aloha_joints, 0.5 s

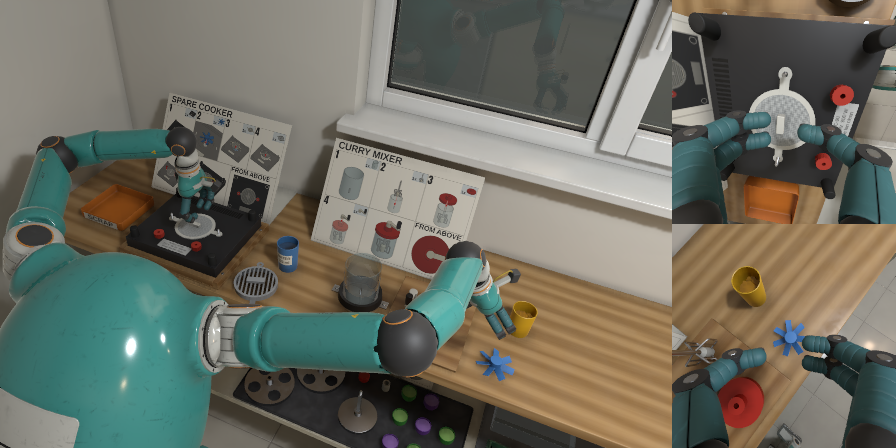R joints 81 130 -66 103 -91 57 -30, 431 -663 149, 32 -40 -86, -79 -61 0, 35, tips 0 -26 129, 12 26 131, -12 26 131. L joints 112 64 -63 109 -88 94 -109, 515 135 112, 11 -3 -99, -99 0 -11, 25, tips 0 22 129, 12 -21 130, -12 -20 131. Torso joints 338. Base. Camera -462 -585 1043, 74 25 -63, 36 -93 6
[1.954, 1.116, -1.099, 1.899, -1.539, 1.646, -1.906, 0.20, 0.000, 0.022, 0.129, 0.012, -0.021, 0.130, -0.012, -0.020, 0.131, 1.414, 2.273, -1.159, 1.800, -1.580, 0.993, -0.525, 0.28, 0.000, -0.026, 0.129, 0.012, 0.026, 0.131, -0.012, 0.026, 0.131, 0.338, 0.000, 0.000, 0.000]

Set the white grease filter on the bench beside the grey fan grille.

[1.937, 1.108, -1.120, 1.760, -1.478, 1.710, -2.069, 0.20, 0.000, 0.023, 0.129, 0.012, -0.021, 0.130, -0.012, -0.021, 0.130, 1.413, 2.272, -1.158, 1.800, -1.581, 0.994, -0.525, 0.28, 0.000, -0.026, 0.129, 0.012, 0.026, 0.131, -0.012, 0.026, 0.131, 0.338, 0.000, 0.000, 0.000]
